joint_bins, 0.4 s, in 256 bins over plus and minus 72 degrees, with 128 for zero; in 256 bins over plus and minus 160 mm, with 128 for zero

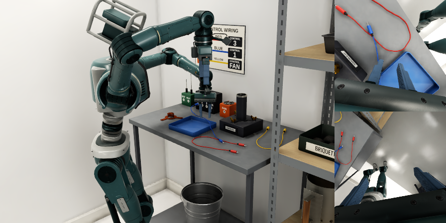R joints -14 132 37 95 -47 101 -152, 383 -327 441, 0 0 -100, 0 -100 0, 110. L joints 97 47 -109 103 -79 67 129, 448 171 114, -4 -21 -98, -97 23 -1, 34. Torso joints 478. Base. Camera 223 -1622 752, 1 95 -32, 100 -3 -5

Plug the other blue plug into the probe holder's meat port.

128 128 128 128 128 128 128 255 122 102 127 110 119 118 185 79 128 128 128 128
